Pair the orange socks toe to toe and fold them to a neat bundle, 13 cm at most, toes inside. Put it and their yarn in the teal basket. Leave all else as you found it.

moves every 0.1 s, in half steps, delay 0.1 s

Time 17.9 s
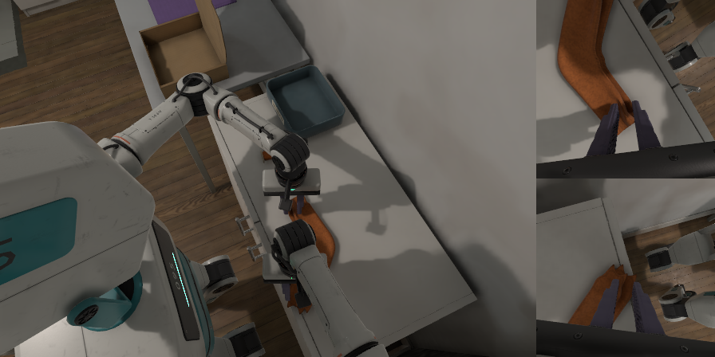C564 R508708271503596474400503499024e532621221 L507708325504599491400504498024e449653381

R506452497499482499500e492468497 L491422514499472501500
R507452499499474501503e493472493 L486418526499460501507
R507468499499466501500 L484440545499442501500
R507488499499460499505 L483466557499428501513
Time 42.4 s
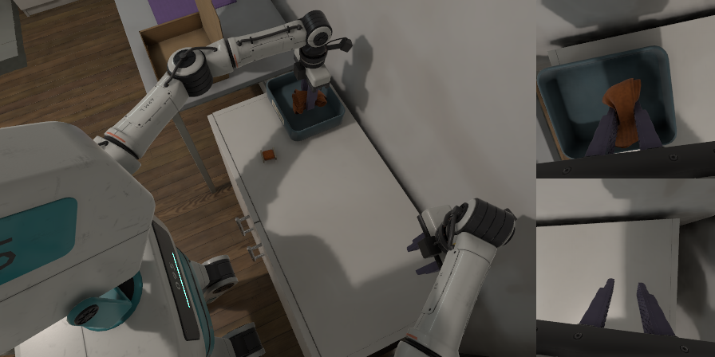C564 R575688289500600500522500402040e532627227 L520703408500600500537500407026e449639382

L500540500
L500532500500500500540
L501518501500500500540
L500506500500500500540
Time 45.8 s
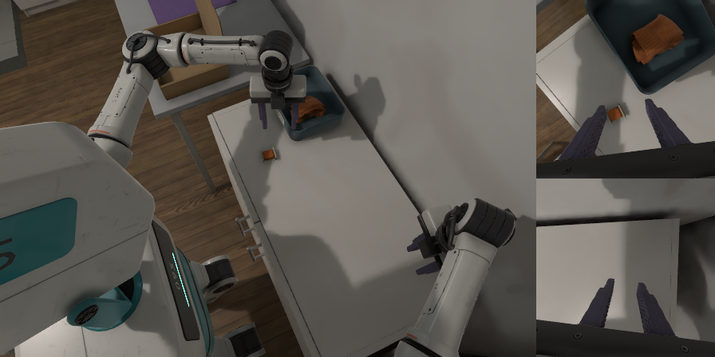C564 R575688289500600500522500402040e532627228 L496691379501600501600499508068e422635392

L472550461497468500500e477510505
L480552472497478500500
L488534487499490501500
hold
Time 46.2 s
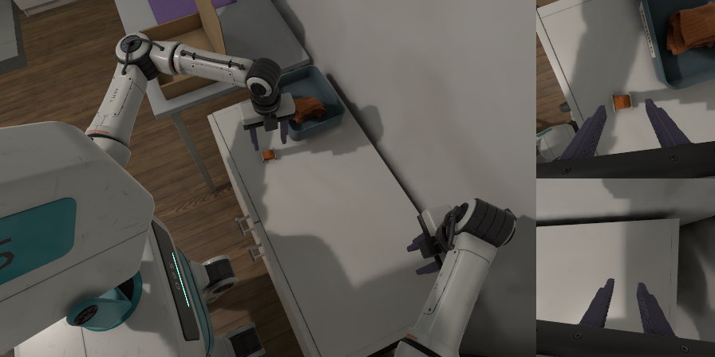C564 R575688289500600500522500402040e532627227 L491701371500600500596500529068e419637393

L500500500500500500500
hold
hold
L499526499500504500500
L497550497500508500500
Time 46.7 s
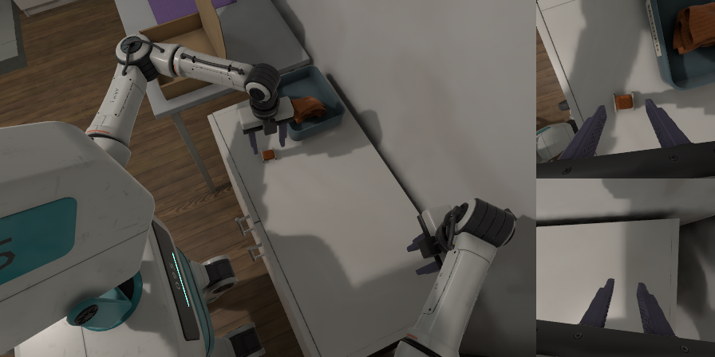C564 R575688288500600500522500402040e532627227 L491703371500600500596500529068e419638393

L497556497
L499546499
L499528499
hold
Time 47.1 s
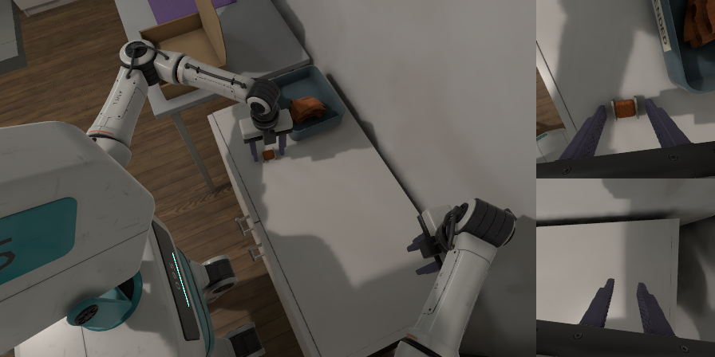C564 R575688289500600500522500402040e532627227 L490713370500600500596500526068e419641393

hold
L500500500500500500465
hold
L501500501
hold
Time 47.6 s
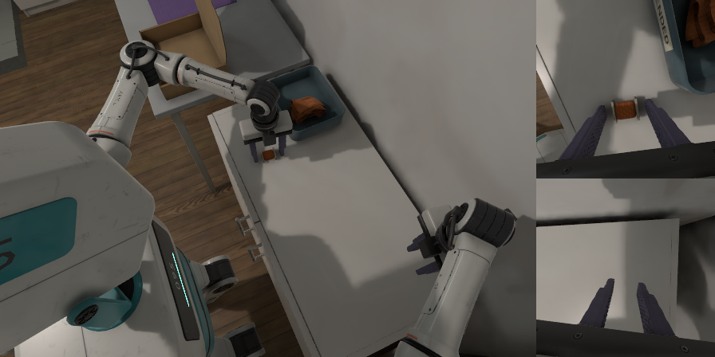C564 R575688289500600500522500402040e532627227 L490713370500600500596500526058e419641393

hold
hold
hold
hold
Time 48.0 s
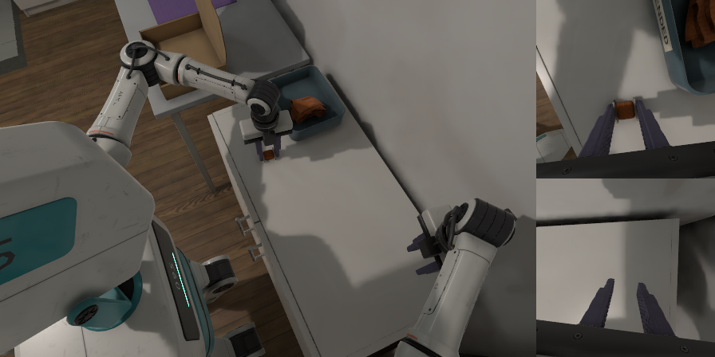C564 R575688289500600500522500402040e532627227 L490713371500600500596500526036e419641393

hold
L500500500500500500496
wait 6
L501472504
L504442510
L505422517
L506416524e506468497
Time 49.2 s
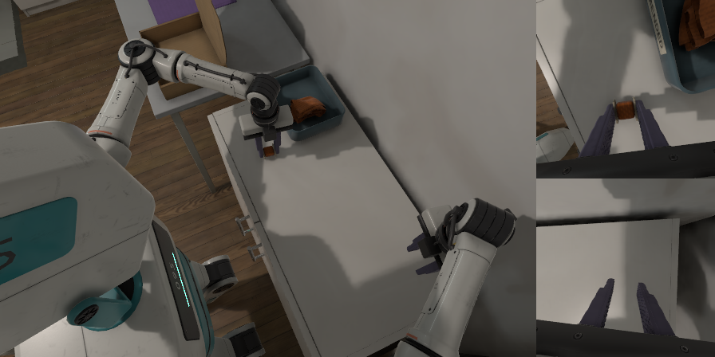C564 R575688289500600500522500402040e532627227 L491705372500600500596500526036e418638393

L513422540e506468497
L521436560
L528462583
L533486600501500499500
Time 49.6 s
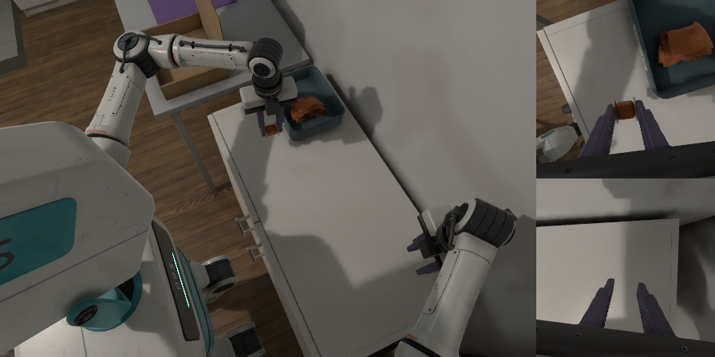C564 R575687289500600500522500402040e532627227 L494689383500600500596500526036e421633392

L536500606503500497500
L536504609
L537506610506500497500
L537508607
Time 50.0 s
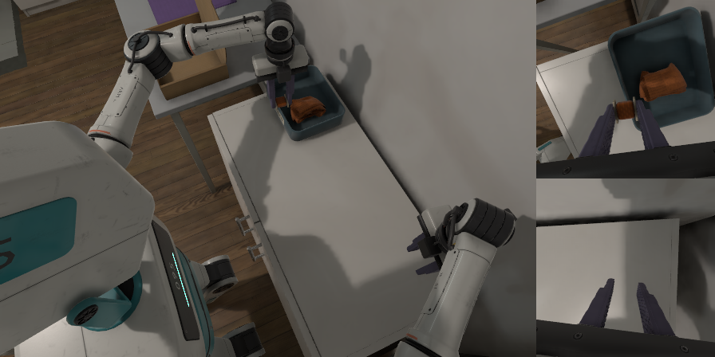C564 R575688289500600500522500402040e532627227 L501689406501600499596500526036e430633390

L532506593
L524506576
L514504544
L507502516504500499500
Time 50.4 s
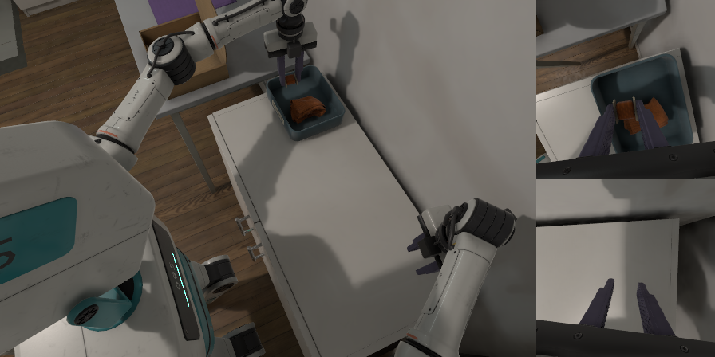C564 R575688289500600500522500402040e532627227 L507690424501600500596499526036e443633385

hold
hold
L499524501
L499546501499500501500
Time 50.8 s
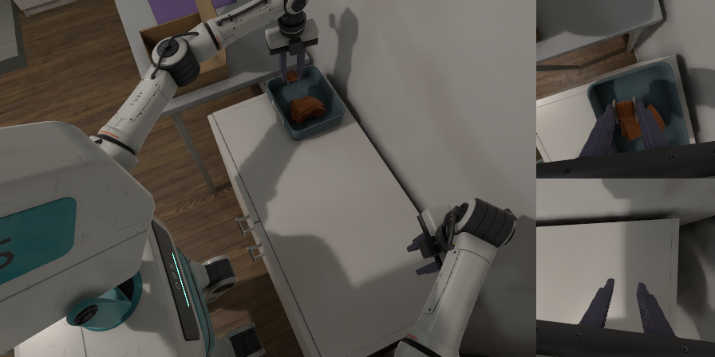C564 R575688289500600500522500402040e532627227 L508690425502600502596497526036e442634386

L499558499e498518504
L500558497499500501500
L499552499
L500546500
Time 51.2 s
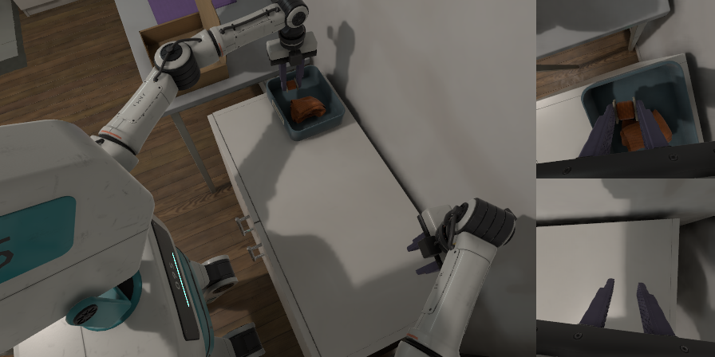C564 R575688289500600500522500402040e532627227 L507703425501600501596499526036e442638386

L499540501499500501500
L500534500499500501518
L501520499500500500500
hold
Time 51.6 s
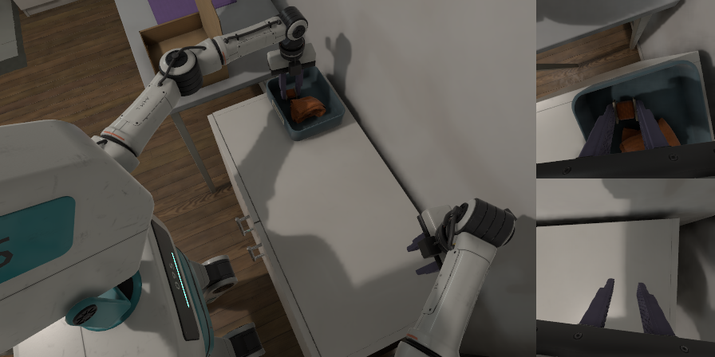C564 R575688289500600500522500402040e532627227 L507711425500600500596500526036e443642386

hold
hold
hold
hold
hold
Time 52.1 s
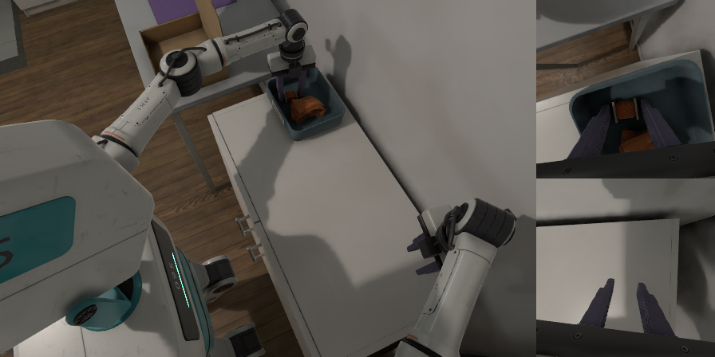C564 R575688289500600500522500402040e532627227 L507711425500600501596500527054e443642386

L500470500
L499438499
L496420493
L494418481500500500528
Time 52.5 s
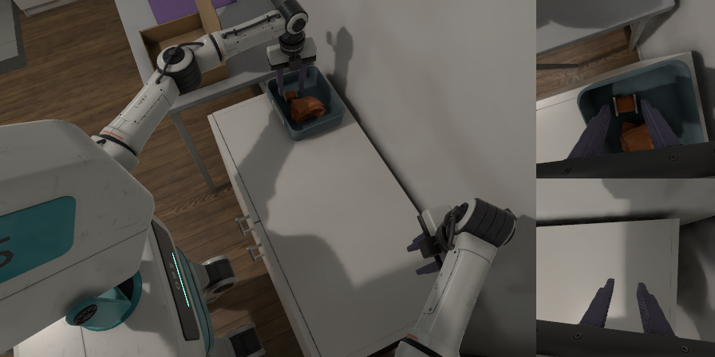C564 R575688289500600500522500402040e532627227 L507700424501600501596499526054e442637386

L487418457e468464513
L480422431499500501540e454464515
L473430413499500501540e449472515
L471436407499500501540
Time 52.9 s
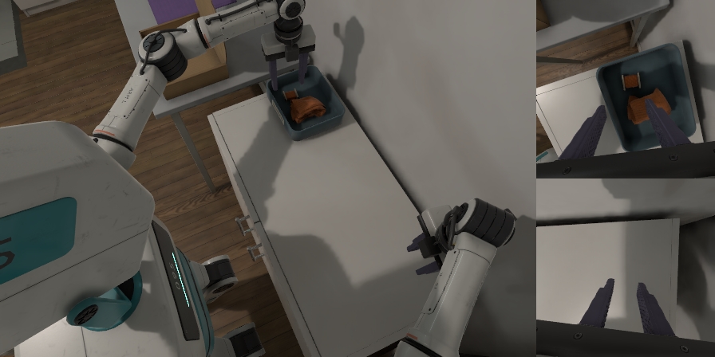C564 R575688289500600500522500402040e532627228 L503683411501600501596499526090e432630389

L474446417499500501538
L480458434
L489478461
L496494487
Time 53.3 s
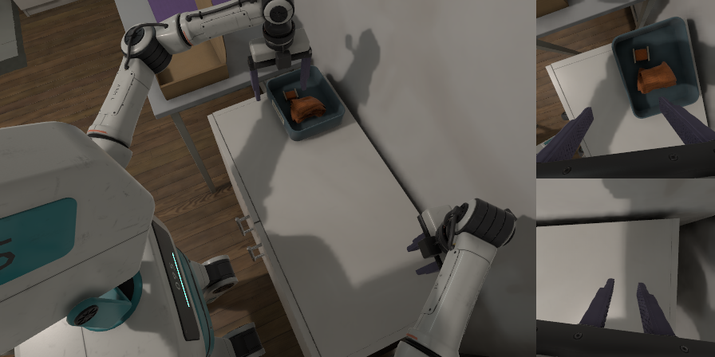C564 R575687289500600500522500402040e532627228 L499674397501600501596499526128e427628390

L500500497
hold
hold
hold
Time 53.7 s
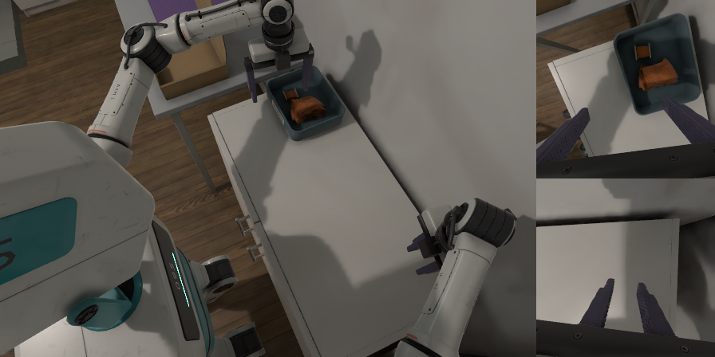C564 R575688289500600500522500402040e532627227 L499674396500600501596500526128e427628390

hold
hold
hold
hold
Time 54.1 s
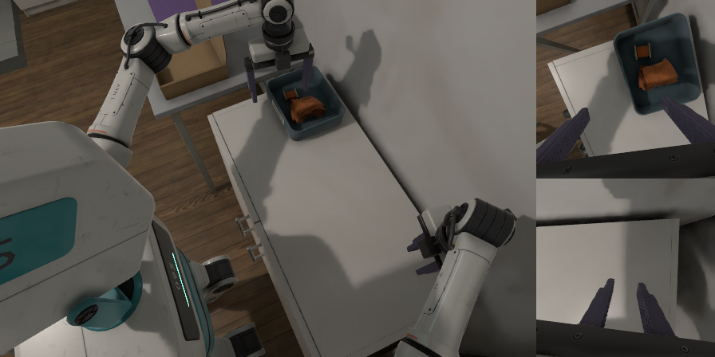C564 R575688289500600500522500402040e532627227 L499674396500600500596500526128e427628390

hold
hold
hold
hold
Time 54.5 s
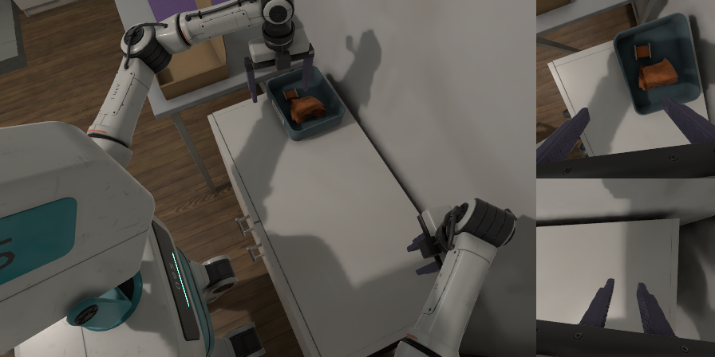C564 R575688289500600500522500402040e532627227 L499674396500600500596500526128e427628390

done
